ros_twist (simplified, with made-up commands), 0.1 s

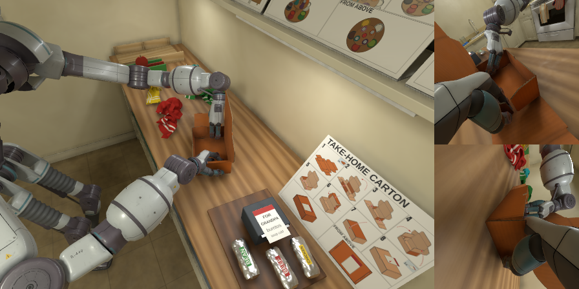R 812 -79 886, 73 1 -68, -1 100 0, 7, tips 20 54 151, 30 81 154, 5 83 153. L 795 161 881, -6 -2 -100, 0 100 -2, 0, tips 22 -51 151, 30 -68 153, 6 -69 153. Base. Camera 748 -696 1659, 5 71 -70, 100 -6 2

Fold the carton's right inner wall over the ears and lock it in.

right_twist: {linear: {x: -0.013, y: 0.002, z: 0.013}, angular: {x: 0.01, y: -0.23, z: 0.08}}
right_gripper: {position: 0.004}
right_thumb: {thumb_x: 0.000, thumb_y: 0.000, thumb_z: 0.000}
right_index: {index_x: 0.000, index_y: 0.000, index_z: 0.000}
right_middle: {middle_x: 0.000, middle_y: 0.000, middle_z: 0.000}
left_twist: {linear: {x: 0.000, y: 0.000, z: 0.000}, angular: {x: 0.00, y: 0.00, z: 0.00}}
left_gripper: {position: 0.000}
left_thumb: {thumb_x: 0.000, thumb_y: 0.000, thumb_z: 0.000}
left_index: {index_x: 0.000, index_y: 0.000, index_z: 0.000}
left_middle: {middle_x: 0.000, middle_y: 0.000, middle_z: 0.000}
cmd_vel: {linear: {x: 0.000, y: 0.000}, angular: {z: 0.00}}
